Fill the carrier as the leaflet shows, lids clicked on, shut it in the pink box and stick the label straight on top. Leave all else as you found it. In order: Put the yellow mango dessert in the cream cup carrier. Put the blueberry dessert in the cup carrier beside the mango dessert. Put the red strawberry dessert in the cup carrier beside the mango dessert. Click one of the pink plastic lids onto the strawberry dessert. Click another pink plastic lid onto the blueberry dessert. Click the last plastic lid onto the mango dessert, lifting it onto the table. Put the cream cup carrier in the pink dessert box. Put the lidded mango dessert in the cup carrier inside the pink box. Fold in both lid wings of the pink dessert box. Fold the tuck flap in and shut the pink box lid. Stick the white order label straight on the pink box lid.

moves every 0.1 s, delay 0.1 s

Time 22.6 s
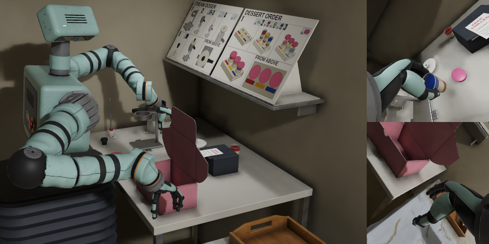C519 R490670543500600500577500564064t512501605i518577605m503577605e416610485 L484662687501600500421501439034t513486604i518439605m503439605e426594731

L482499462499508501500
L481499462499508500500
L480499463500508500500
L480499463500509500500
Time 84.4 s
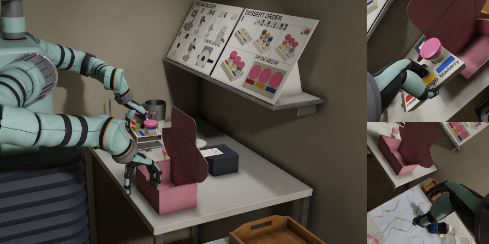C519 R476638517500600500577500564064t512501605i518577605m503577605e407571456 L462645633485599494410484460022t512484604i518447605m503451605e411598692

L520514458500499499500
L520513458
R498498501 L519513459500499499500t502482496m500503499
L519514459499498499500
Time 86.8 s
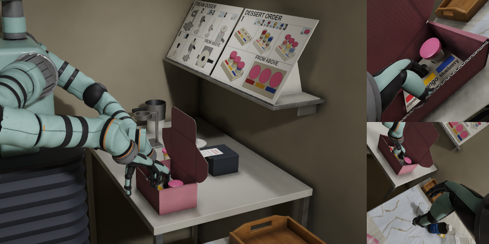C519 R476638517500600500577500564064t512501605i518577605m503577605e407571456 L482685600486599493411484457022t513483604i518447605m503451605e422615650

L499505500
hold
L499498501
hold
hold
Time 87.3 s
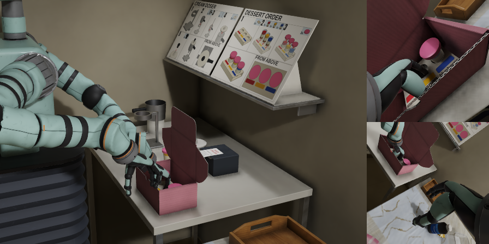C519 R476638517500600500577500564064t512501605i518577605m503577605e407571456 L482687600486599493411484457022t513483604i518447605m503451605e422615649

hold
Lt501491499i500504499m500502500
Lt501500500i500501500m500501500
Lt500501500i500499500m500499500
Lt500501500i500498500m500498500
Lt500501500i500498500m500497500
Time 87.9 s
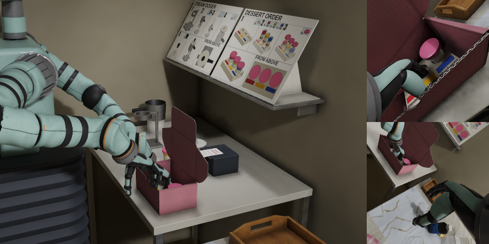C519 R476638517500600500577500564064t512501605i518577605m503577605e407571456 L482687600486599493411485456026t513486604i518446605m503450605e422615649

Lt500501500i500497500m500497500
Lt500507499i500489500m500486499
Lt500509500i500483500m500482500
Lt500507500i500487500m500485500
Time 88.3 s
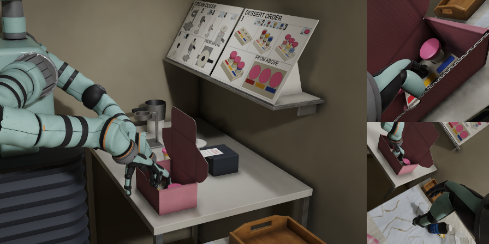C519 R476638517500600500577500564064t512501605i518577605m503577605e407571456 L482686600486599493411485456037t513490604i518439605m503441605e422615649

Lt499505500i500494500m500493500
Lt499504500i500497500
Lt499504500m500499500
Lt500504500i500497500
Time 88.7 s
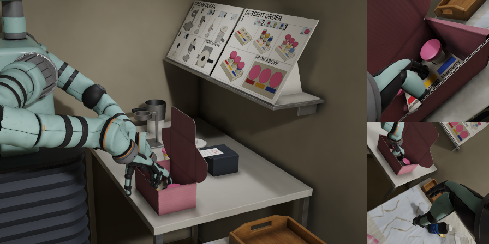C519 R476638517500600500577500564064t512501605i518577605m503577605e407571456 L482686600486599493411485456050t513494605i518431605m503431605e422615649

hold
L499499501
L501499502
L502499502
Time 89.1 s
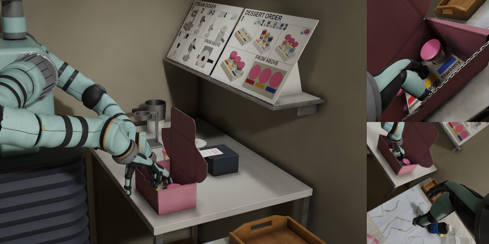C519 R476638517500600500577500564064t512501605i518577605m503577605e407571456 L482686600486599493411485457053t513496605i518430605m503431605e422615649

L503498502
L502498502t500498500i500498501
Lt500496500i500500501
L500499501t500494500i500502500
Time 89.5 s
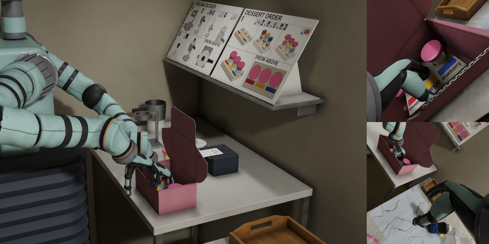C519 R476638517500600500577500564064t512501605i518577605m503577605e407571456 L483686601486599493411485457053t513495605i518428606m504431605e422615649

Li500502500
L499499501
L499490501t500495500i500502500m500502500e506491504
L499476501t500488499i500506499m500505499e510484510
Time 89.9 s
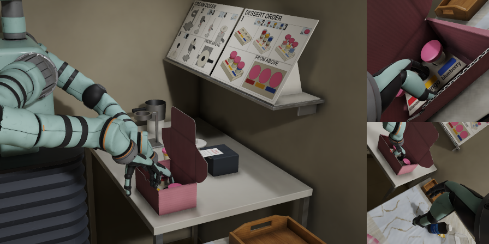C519 R476638517500600500577500564064t512501605i518577605m503577605e407571456 L483685601487599493411485456048t513491605i518430606m503431605e424613649

L499466501t500499500i500500499m500499500
L499463501t500503500i500498500m500498500
L499464500
L499463501
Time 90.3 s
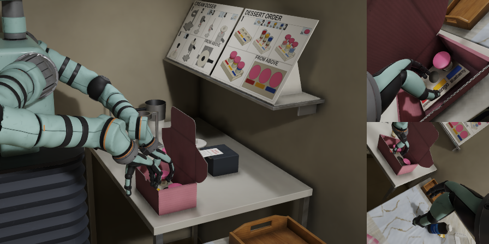C519 R476638517500600500577500564064t512501605i518577605m503577605e407571456 L484670601487599493411485456047t513490604i518430605m503431605e426607655

L493467509500501500500
L483474523500502499500e497489532
L475482535501503499500
L472488542501504499500
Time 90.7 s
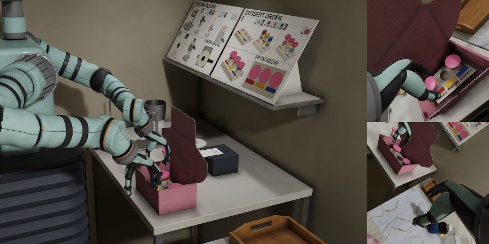C519 R476638517500600500577500564064t512501605i518577605m503577605e407571456 L477658610489599494410487459048t513491604i518430605m504431605e424603669

L470491544501504499500
L469492544501503499500
L469492544501503499500
L470492544501504499500
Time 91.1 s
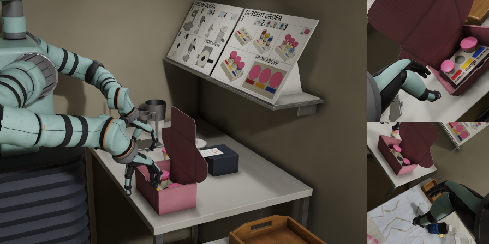C519 R476638517500600500577500564064t512501604i518577605m503577605e407571456 L464654629492600495407490464048t513491604i518430605m504431605e412601690

L474494546501504499500e464486540
L483497549501504498500e463483535
L498501548501504498500
L516505545501504498500
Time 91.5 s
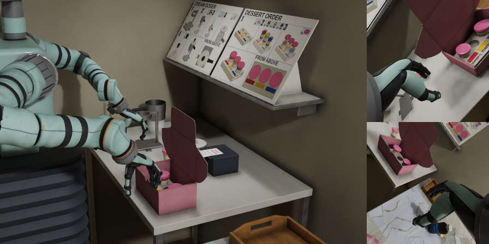C519 R476638517500600500577500564064t512501605i518577605m503577605e407571456 L458653650495600497405494470048t513491604i518430605m504431605e396594705

L529509539501504498500
L537511533501504498500
L541512530501504498500
L542512528501504497500
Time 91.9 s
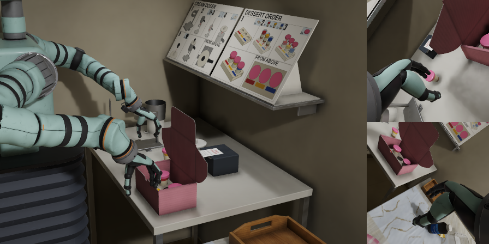C519 R476638517500600500577500564064t512501605i518577605m503577605e407571456 L473658666497600499403496476048t513491604i518430605m504431605e395593705

L538514526501503497500e516503490
L530519522501502497500e515506488
L519517514
L508507506500501498500
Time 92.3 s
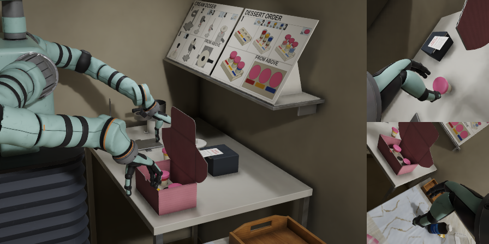C519 R476638517500600500577500564064t512501605i518577605m503577605e407571456 L487666675499600500402499479048t513491604i518430605m504431605e402595701

hold
hold
hold
hold
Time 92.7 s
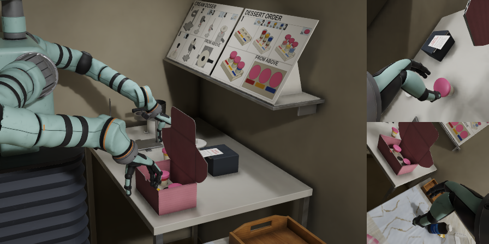C519 R476638517500600500577500564064t512501605i518577605m503577605e407571456 L488666676501600500402501480048t513491604i518430605m504431605e402596701

L499503499t500505500i500496500m500495500
L499508498
L499509498
L499509499
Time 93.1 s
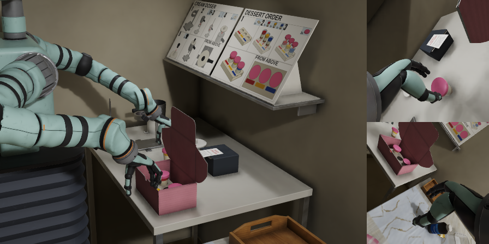C519 R476638517500600500577500564064t512501605i518577605m503577605e407571456 L488670675500600500402500480056t513495604i518426605m503426605e402598699

L498509500
L498510500
L499510500
L499509501
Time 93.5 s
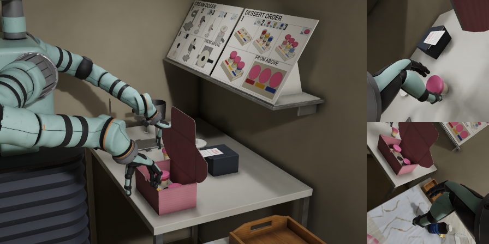C519 R476638517500600500577500564064t512501605i518577605m503577605e407571456 L488675675500600500402500480057t513495604i518426605m503426605e402601698

hold
L499500500500500500500
hold
hold
R506495513506492497500e504512500 L499499501t500497500i500503500m500503500
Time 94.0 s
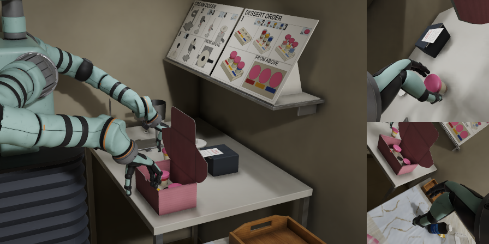C519 R476638517500600500577500564064t512501605i518577605m503577605e407571456 L488676675500600500402500480057t513495604i518426605m503426605e402602697

R514492525512484493500t500501500i500499500m500499500e509526502 Lt500494500i500505500m500505500
R517491529514482492500e513530503 L499499501
R517491530514482492500e517526503 L499499501t500495500i500505500m500505500
R517491530514482492500e520530506 Lt500496500i500505500m500505500
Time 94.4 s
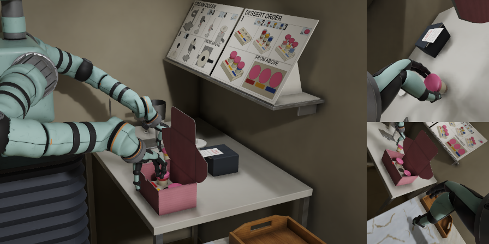C519 R482636528507598517560482578063t512501604i518576605m503577605e413582457 L488676675500600500402500480048t513491604i518430605m503430605e402602697

R517491529515482492500e521537510 Lt500501500i500501500m500505500
R517491530515482492500e522542514 Lt500495500i500502500m500501500
R517491530514482492500 Lt501485498i500508499m500502499
R517492529513481492500 L499497500t502476496i500513498m500505499
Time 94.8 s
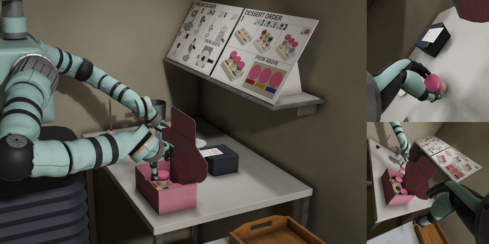C519 R491632542510591541534459584062t513501604i518576605m503577605e423599463 L488676675500600500402500480046t513491605i518432605m503432605e402602697

R517492528511480492500 L498493500t502476496i499515498m500507499
R517492527507479492500 L494483497t501476495i499516497m500510498
R518494525503478492500 L489474493i499517497
R517495522500478493500 L477474486e489488513
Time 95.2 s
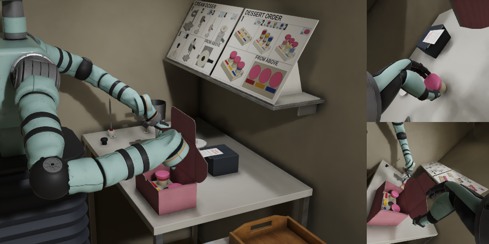C519 R499630555504583555501445583062t513501604i518576605m503577605e441610474 L486672674500600500402500480043t513488605i518433605m503432605e400599700

R516495519498479493500 L466477479500499500500e484491514
R515496518495479492500 L461479476
R515496517494479492500 L460480475
R515496516493479492500 L461480475
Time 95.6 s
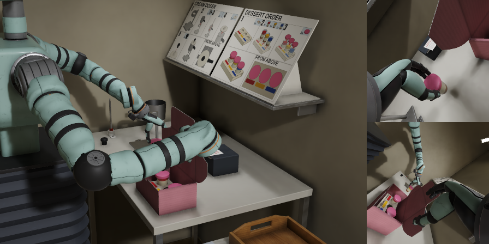C519 R506629563495585552467450580062t513501604i518576605m503577605e460607486 L472662664501600500402501479043t513488605i518433605m503432605e392597706

R515497516492479492500 L463480474500499501500
R515497516492479492500 L469481468e502500499
R514497515492479492500 L478482463e514503492
R514497515491479492500 L494486458500499501500e527509482
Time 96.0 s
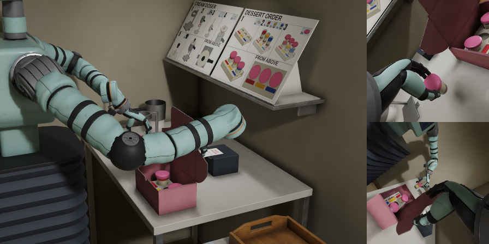C519 R513628570490591540436463568062t512501604i518576605m503577605e476601503 L458654651501600500402501478043t513488605i518433605m503432605e392597705

R513497514492481492500 L510491456e536512473
R508497508495489495500 L522494458e539510468
R501498502498497498500 L528497460e537508466
R498498500 L529498461499499500500e534506464
